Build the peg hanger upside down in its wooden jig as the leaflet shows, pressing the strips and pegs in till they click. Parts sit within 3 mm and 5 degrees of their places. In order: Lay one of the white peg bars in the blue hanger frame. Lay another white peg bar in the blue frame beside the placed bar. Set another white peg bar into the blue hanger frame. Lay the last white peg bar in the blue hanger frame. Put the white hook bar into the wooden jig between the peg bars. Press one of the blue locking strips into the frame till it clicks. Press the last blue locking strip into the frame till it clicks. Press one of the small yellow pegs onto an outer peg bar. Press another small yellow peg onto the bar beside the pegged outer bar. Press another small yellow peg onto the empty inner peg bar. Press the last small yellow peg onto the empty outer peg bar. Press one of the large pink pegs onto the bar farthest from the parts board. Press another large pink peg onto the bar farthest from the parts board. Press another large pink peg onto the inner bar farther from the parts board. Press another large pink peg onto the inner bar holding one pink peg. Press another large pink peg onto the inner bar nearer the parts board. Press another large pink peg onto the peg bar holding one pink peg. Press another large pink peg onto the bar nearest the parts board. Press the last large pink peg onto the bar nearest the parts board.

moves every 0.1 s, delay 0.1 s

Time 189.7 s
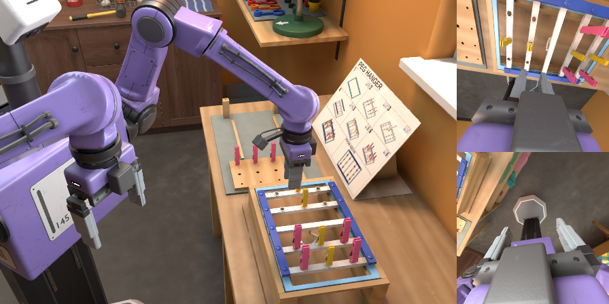C537 R452628371500600500450500413094e384590325 L534677451500600500515500401028e463578463

L495514572
L495515572
L495514572
L495514572
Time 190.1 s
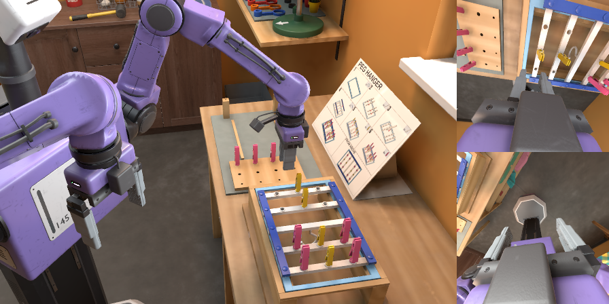C537 R452628371500600500450500413094e384590325 L533681474500600500515500401028e465577474

L495514572e509505523
L495515571e513508514
L495516571501501500500e516510513
L496517571e520512515
